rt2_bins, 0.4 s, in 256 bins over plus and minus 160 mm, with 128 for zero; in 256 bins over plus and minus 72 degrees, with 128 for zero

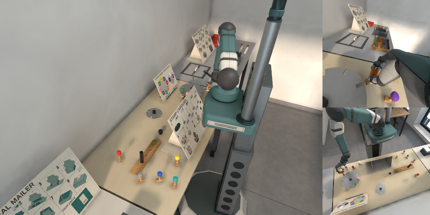R 199 -534 128, 44 -17 -88, -36 -93 0, 19, tips 15 28 124, 24 61 126, 7 64 125. Base. Camera 59 1140 1139, 24 -76 -61, -95 -31 1

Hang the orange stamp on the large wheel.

0 142 136 120 129 129 133 242 128 128 128 128 128 128 128 128 128 128 128 128
